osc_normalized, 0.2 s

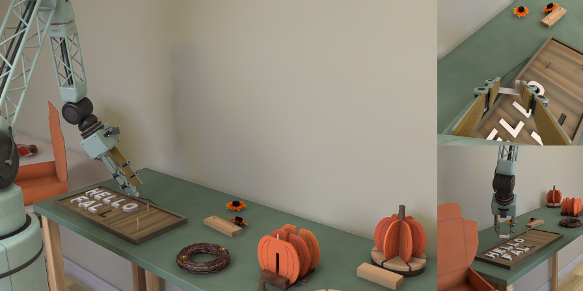R 637 212 79, 35 -39 -86, -84 -53 -10, 53. Camera -455 -1296 760, 69 67 -28, 69 -73 -3

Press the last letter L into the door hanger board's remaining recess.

[-0.346, -0.032, 0.001, -0.070, 0.013, -0.348, 0.51]
